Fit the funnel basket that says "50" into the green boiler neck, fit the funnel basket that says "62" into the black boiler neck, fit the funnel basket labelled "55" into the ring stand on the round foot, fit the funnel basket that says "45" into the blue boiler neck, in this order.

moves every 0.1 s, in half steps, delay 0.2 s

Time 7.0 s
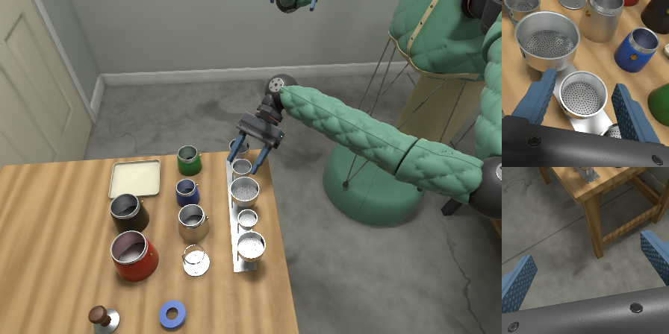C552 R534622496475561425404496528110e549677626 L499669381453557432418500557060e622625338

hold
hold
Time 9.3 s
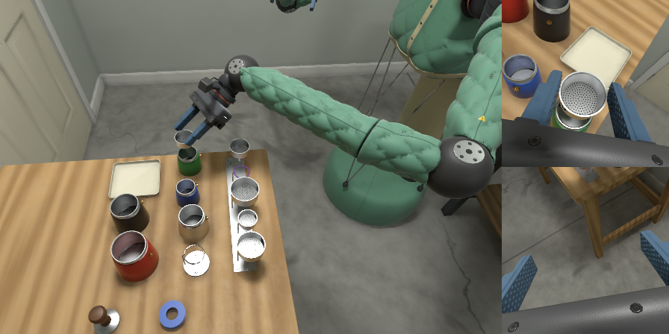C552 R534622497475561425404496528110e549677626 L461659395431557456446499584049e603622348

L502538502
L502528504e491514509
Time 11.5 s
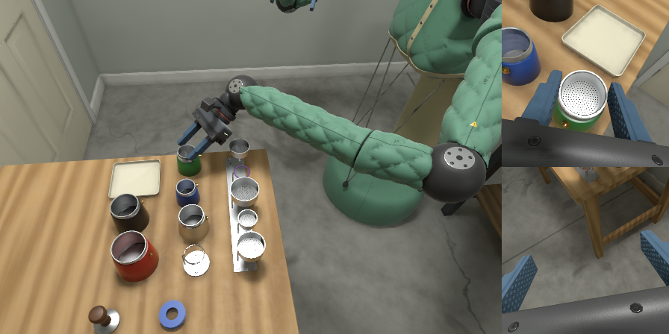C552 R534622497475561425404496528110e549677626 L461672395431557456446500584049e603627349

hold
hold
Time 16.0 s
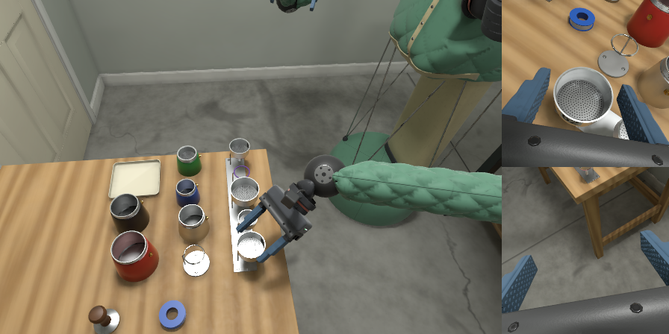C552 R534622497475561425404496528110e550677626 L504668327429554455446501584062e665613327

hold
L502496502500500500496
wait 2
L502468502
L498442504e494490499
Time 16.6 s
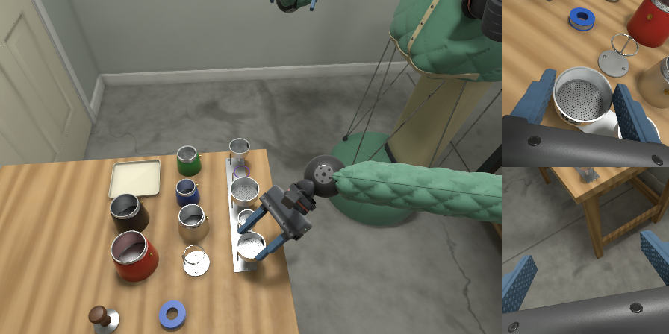C552 R534622496475561425404496528110e550677626 L504668327429554455446501584061e665613327

L481426512500502500500e474486501
L456428519500504500500
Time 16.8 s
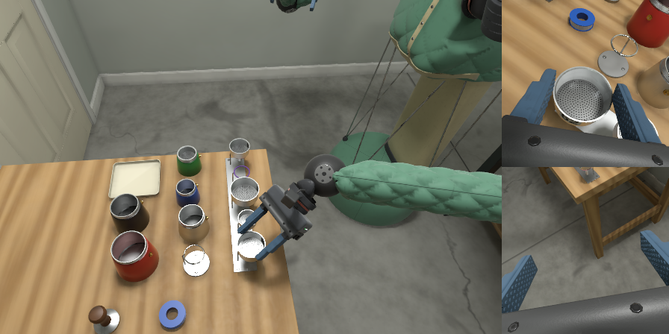C552 R534622496475561425404496528110e550677626 L504664327429554455446501584061e665611326

L429450526500504500500
L410476532500504500500
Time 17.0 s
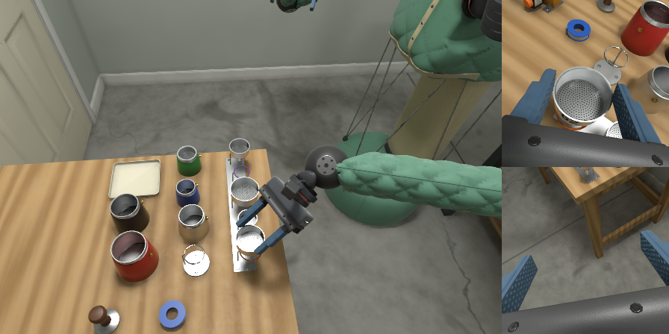C552 R534622497475561425404496528110e550677627 L501656328429554455447500585061e661610327

L404488536500504502500
L404490536500504502500
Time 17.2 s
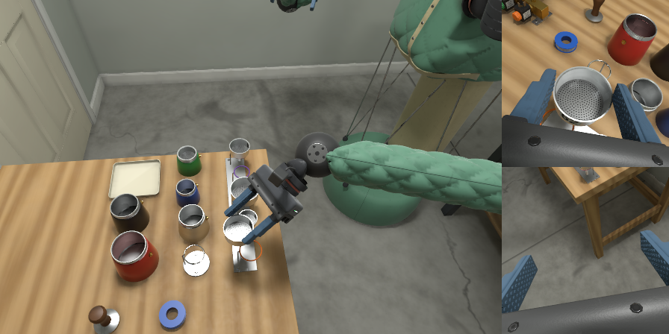C552 R534622497475561425404496528110e550677626 L492652331428555457449500586061e652611328

L406490534500504500500e398512527
L406488536500504500500e394510533
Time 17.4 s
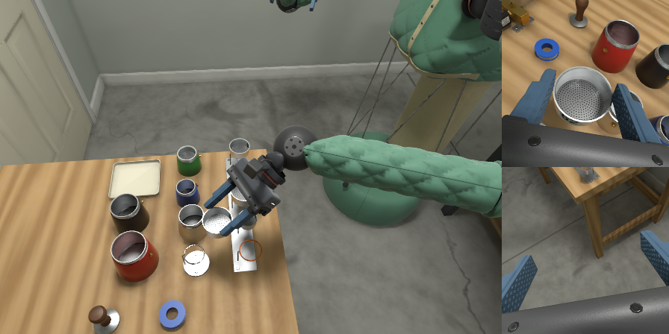C552 R534622496476561425404496528110e550677626 L481652334428555458450500587061e642613330

L403486538500506502500e393508537
L406490536
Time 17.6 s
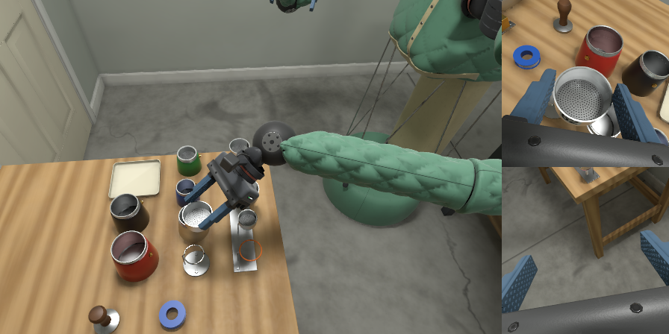C552 R534622496475561425404496528110e550677626 L473652337427555459451500587061e637614331

L404488536500504502500
L406490536500504500500
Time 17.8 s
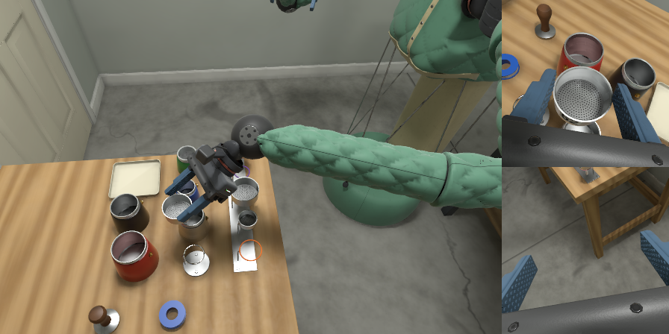C552 R534622497475561425404496528110e550677626 L462651341426555460453500588061e627614335

L408492534500504500500
L412494535500504500500e405508558
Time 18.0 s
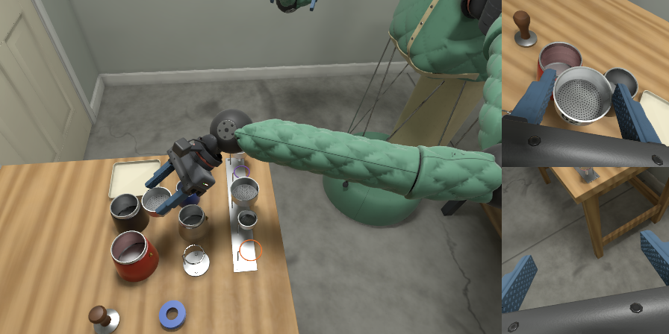C552 R534622497475561425404496528110e549677626 L451650345426555462454500589061e617615339

L431500527500504502500e422504550
L458504517
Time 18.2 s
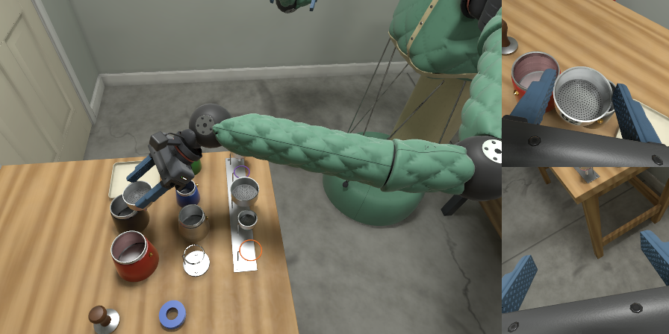C552 R534622496475561425404496528110e549677626 L438650349425555463456499590061e602616347

L483502508
hold
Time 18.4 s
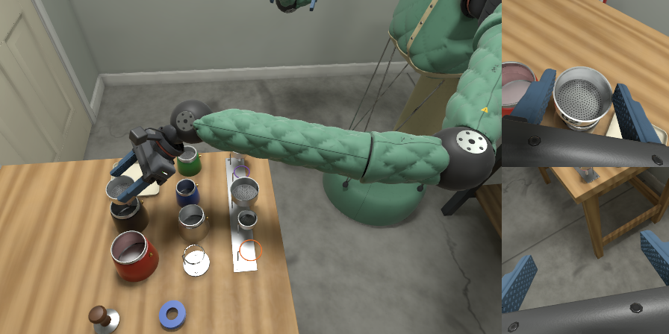C552 R534622497475561425404496528110e549677626 L431650351424555464457499590061e598616350

hold
L502496502
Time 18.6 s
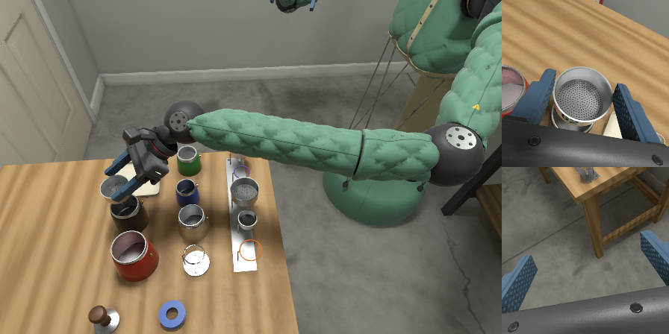C552 R534622497475561425404496528110e549677626 L430651352424555464457499590061e597616351

hold
hold
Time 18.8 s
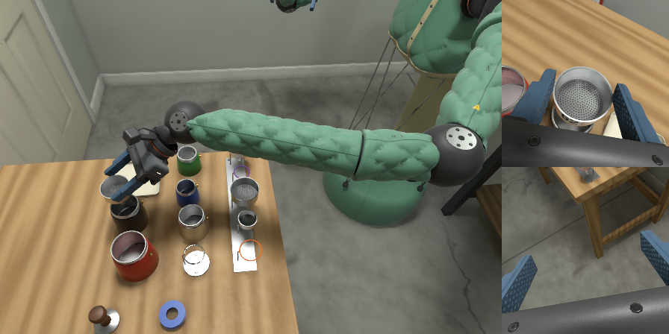C552 R534622497475561425404496528110e550677626 L430651352424554464457499590061e597616351

L502496502
hold
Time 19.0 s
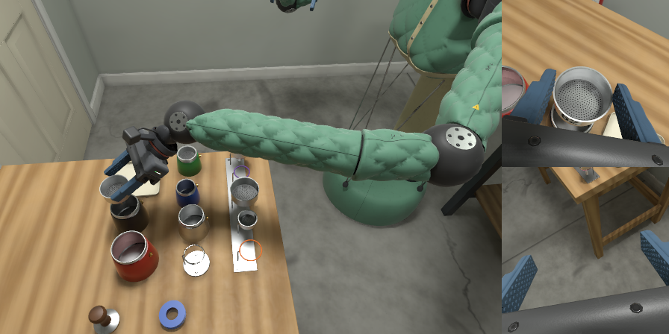C552 R534622497475561425404496528110e550677626 L430651352424555464457499590061e597616351

hold
hold
L502516500
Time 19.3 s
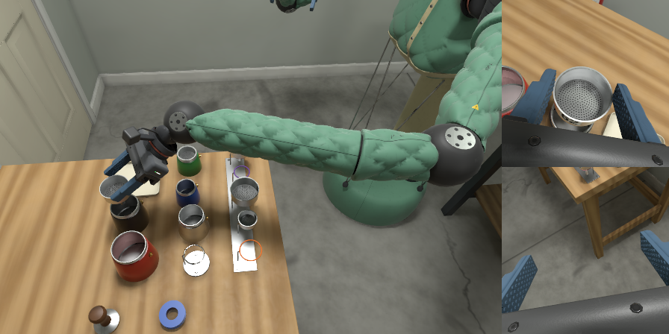C552 R534622496475561425404496528110e549677626 L430651352424555464457499590061e597616351

L502536500
L502546502
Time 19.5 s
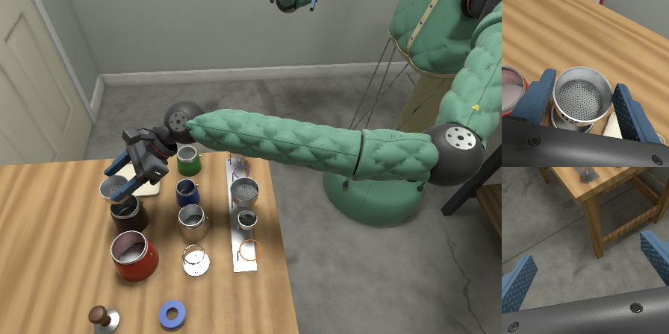C552 R534622497475561425404496528110e549677626 L430652352424555464457499590061e597617351

L504544502
L504534502
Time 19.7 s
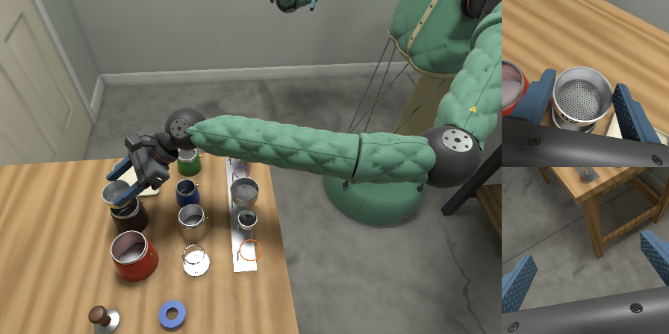C552 R534622496475561425404496528110e549677626 L430658352424555464457499590061e597619351

L504522502
L502518504
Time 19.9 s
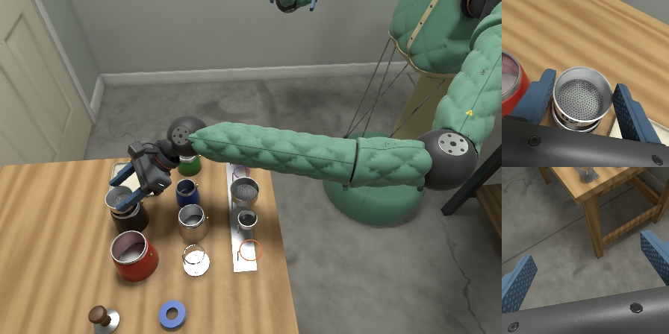C552 R534622496475561425404496528110e549677626 L430662352424555464457499590061e597620351

L502518502
L502516502
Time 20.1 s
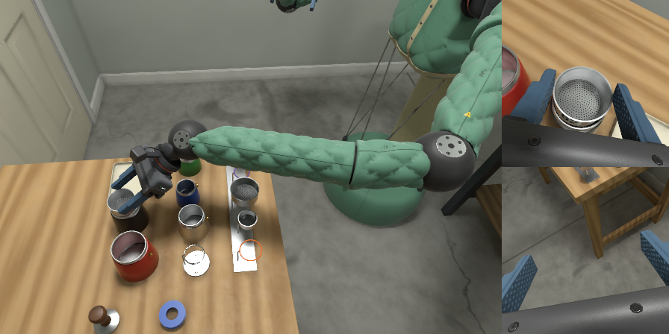C552 R534622497475561425404496528110e550677626 L430665352424555464457499590061e597623352

L502514502
hold
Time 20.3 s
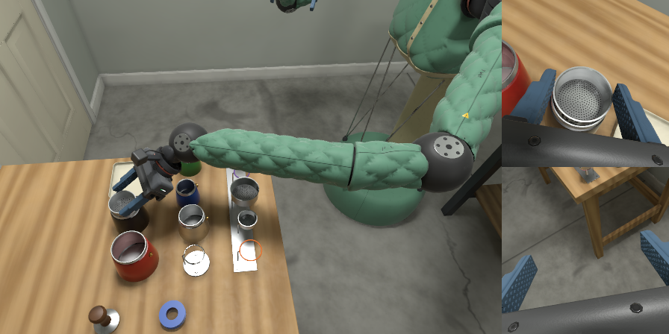C552 R534622497475561425404496528110e550677626 L430667352424555464457499590061e597624352

hold
hold
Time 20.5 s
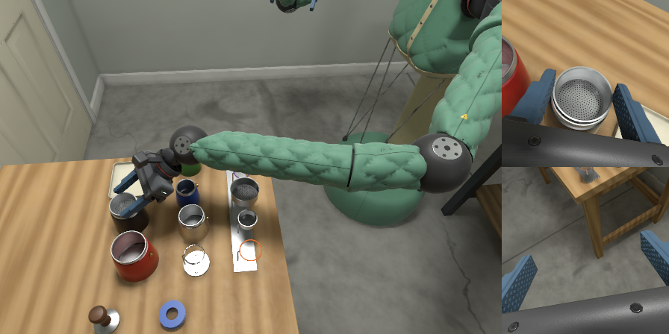C552 R534622496475561425404496528110e549677626 L430668352424555464457499590061e597624352

L502496502
L502496502500500500510
L502496502500500500509
hold
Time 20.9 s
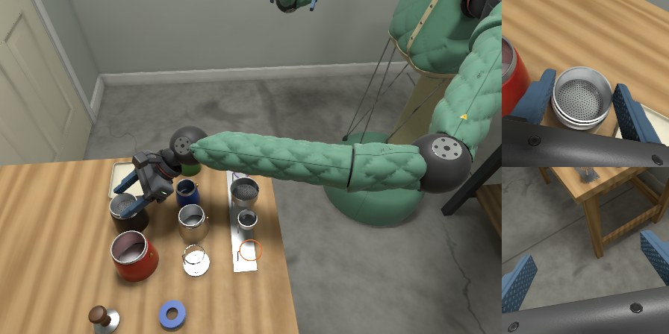C552 R534622497475561425404496528110e550677626 L430668352424555464457499590061e597624352

hold
hold
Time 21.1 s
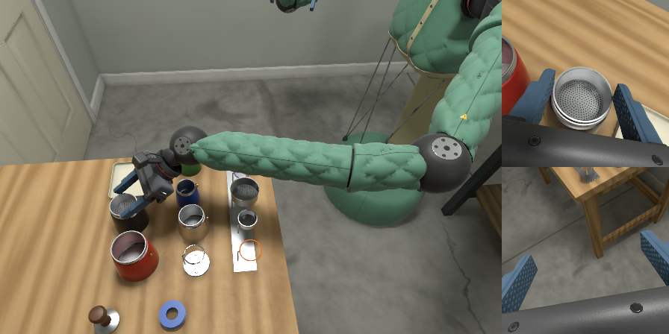C552 R534622497475561425404496528110e550677626 L430668352424555464457499590070e597624352

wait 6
L504494504
hold
L502496502
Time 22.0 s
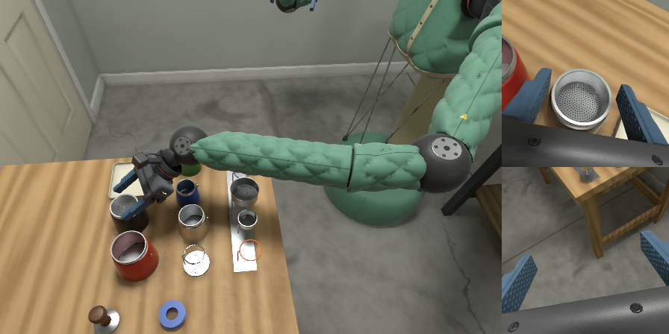C552 R534622497475561425404496528110e549677626 L430669352424555464457499590070e597624352

hold
L502492502
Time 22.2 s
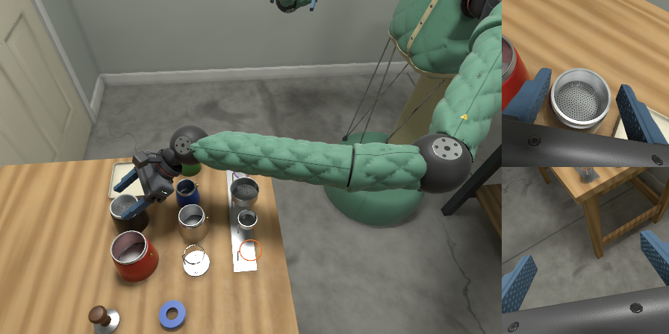C552 R534622497475561425404496528110e549677626 L430668352424555464457499590070e597624352

L505468507e485484506
L517448512e496476498
L545454531500500498500
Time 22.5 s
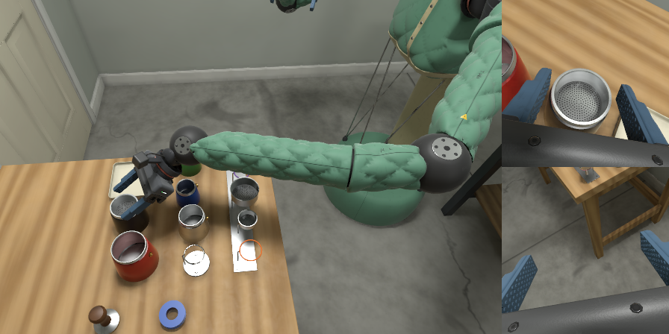C552 R534622496475561425404496528110e549677626 L430668352424555464457499590070e597622352

L575474550500502498495
L588486562
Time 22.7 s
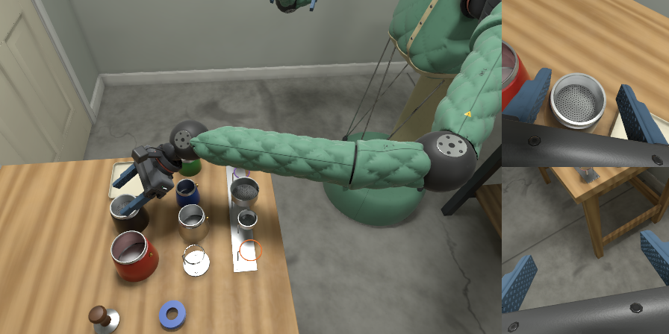C552 R534622497475561425404496528110e549677626 L432662353424555464457499590070e600620349

L588490562500500498500
L588492564e536500480
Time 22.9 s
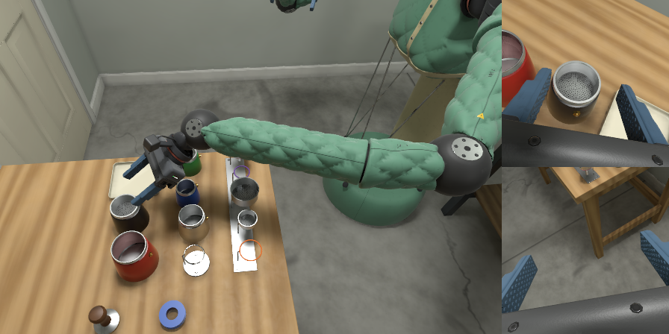C552 R534622497475561425404496528110e549677626 L441660359424555465457499591070e607620345

L590494564e538498480
L588494564500500498500e534500484
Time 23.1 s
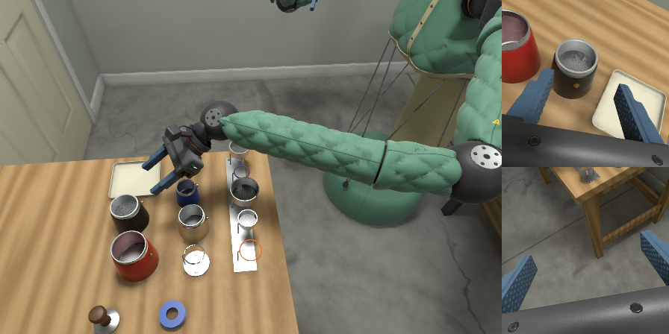C552 R534622497475561425404496528110e550677626 L451659366425555465457499590065e613620342

L590492564e532500485
L590492562
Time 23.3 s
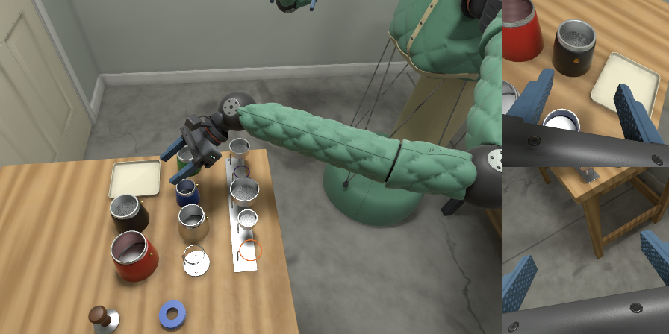C552 R534622496475561425404496528110e550677626 L458659371425555465457500590065e616619340

L588492562500500498500
L588492564
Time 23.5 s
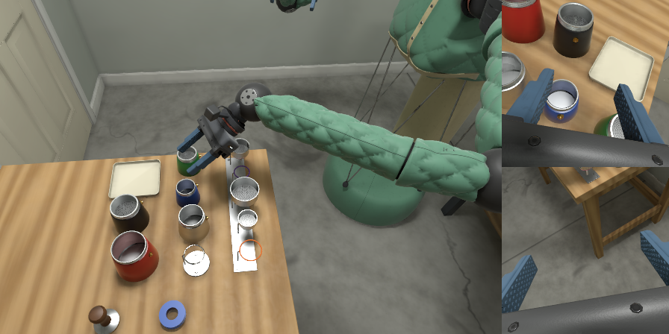C552 R534622497475561425404496528110e549677626 L470658379425556465457500590065e623619337

L588492564e523496490
L590496562500500498500
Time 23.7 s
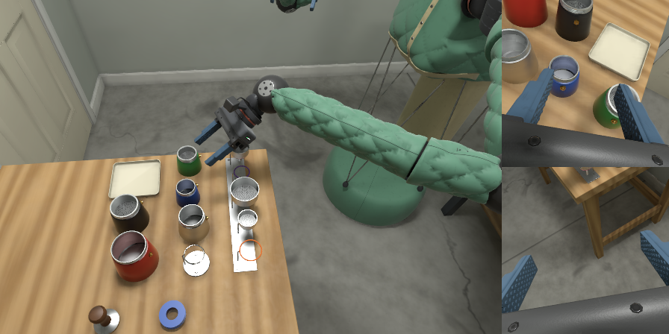C552 R534622496475561425404496528110e549677626 L480658386425556465457500590065e627619335

L582496559
L565502547
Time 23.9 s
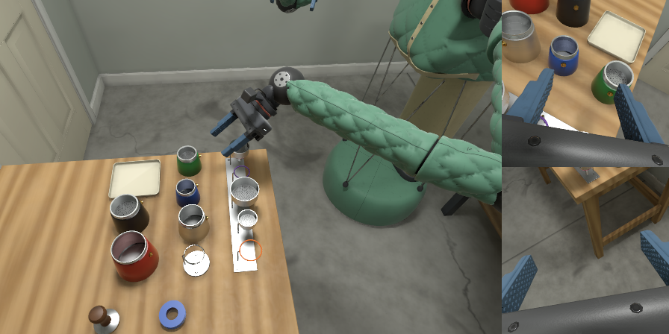C552 R534622496475561425404496528110e549677626 L489657392425556465457500590065e631618334

L543508531500500498500
L520506516
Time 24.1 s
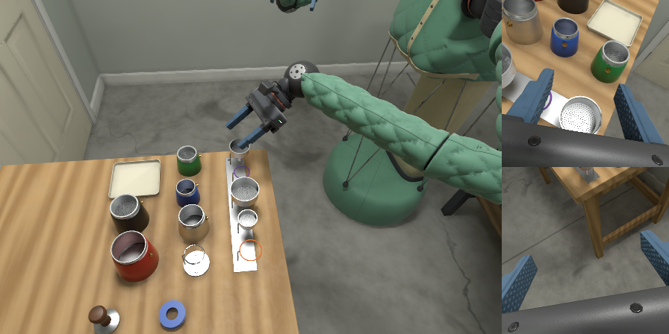C552 R534622497475561425404496528110e549677626 L498657398426557465457500590065e633619333

L507500507
hold
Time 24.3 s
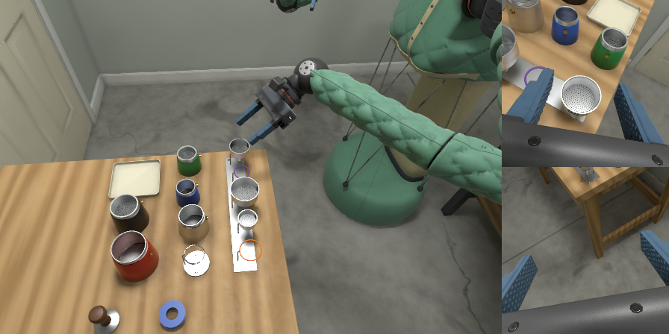C552 R534622497475561425404496528110e549677626 L502658401426557465457501591065e633619333

hold
L490512499
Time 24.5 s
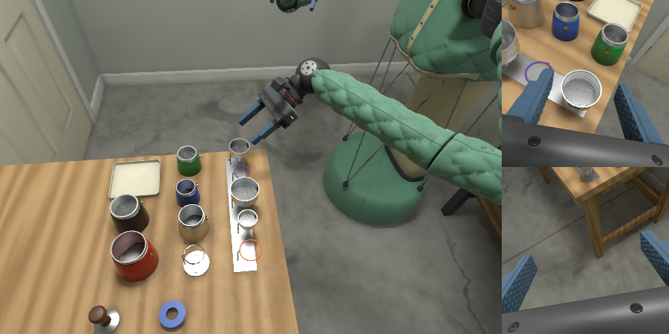C552 R534622496475561425404496528110e549677626 L502659401426557465457501590065e634619333

L479526494
L479532492
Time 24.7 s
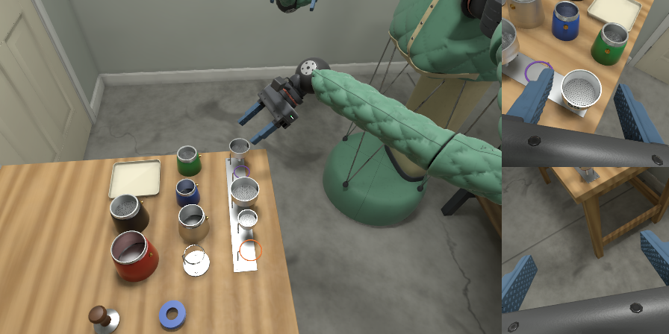C552 R534622497475561425404496528110e549677626 L501660401426557465457501590065e633620333

L485530494e485510506
L490526497500500502500
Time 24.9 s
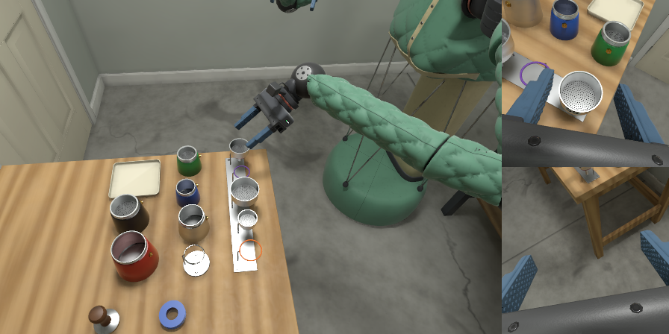C552 R534622497475561425404496528110e549677626 L498664400426558465457501590065e632622334

L494518499
L500510500
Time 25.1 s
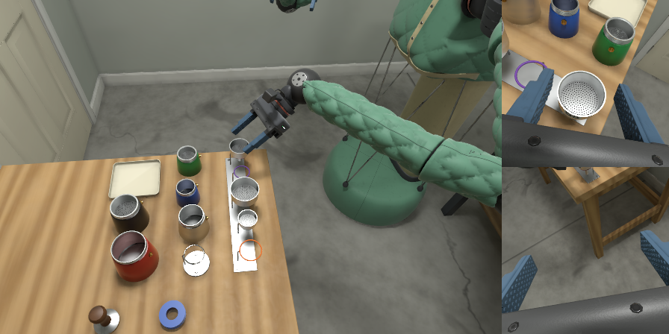C552 R534622496475561425404496528110e549677626 L497666399426557465457500590065e631622334

hold
hold
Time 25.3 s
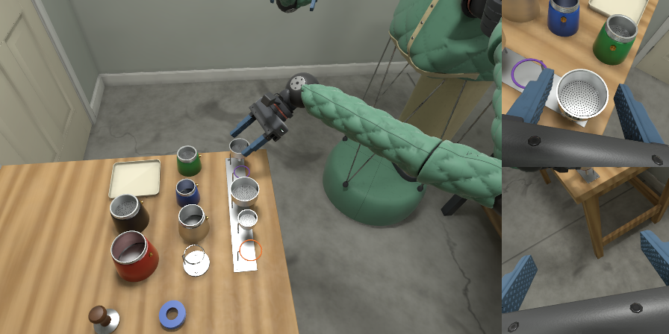C552 R534622497475561425404496528110e550677626 L496669399426557465457500590065e631623335

L500496502500500500486
hold
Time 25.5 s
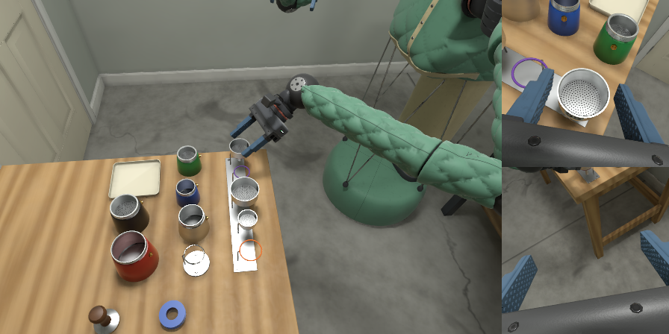C552 R534622497475561425404496528110e550677626 L497669399426557465457500591065e631623335

L502496502
hold
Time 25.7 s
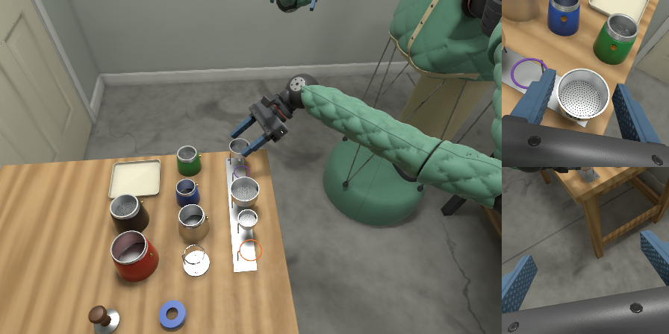C552 R534622497475561425404496528110e550677626 L496669399426557465457500591054e631623335

hold
L502496502500500500496
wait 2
L502470502500498500500
L500442498500496500500
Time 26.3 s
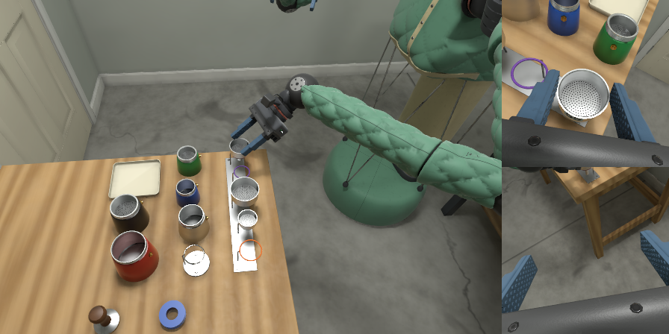C552 R534622496475561425404496528110e550677626 L496669399426557465457500591054e631623335

L494428479500494500500
L487428454500490500500e496474498
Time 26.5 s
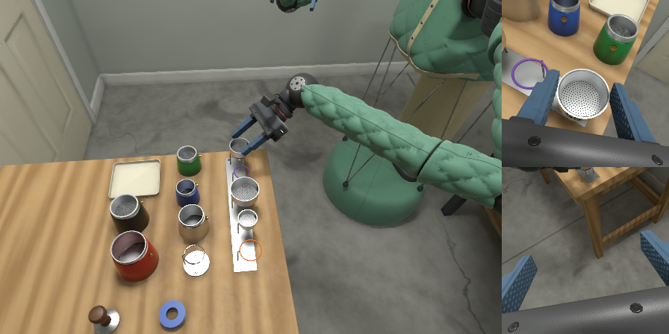C552 R534622496475561425404496528110e550677626 L496665398426557464457500590054e631621334

L480454427500486500500e500476496
L474482409498486500500
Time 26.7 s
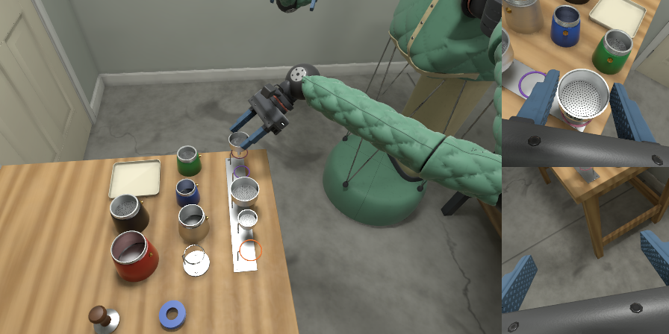C552 R534622497475561425404496528110e550677626 L495657395427557463454500589054e632618334

L469496398498486500500
L471498402500486500500
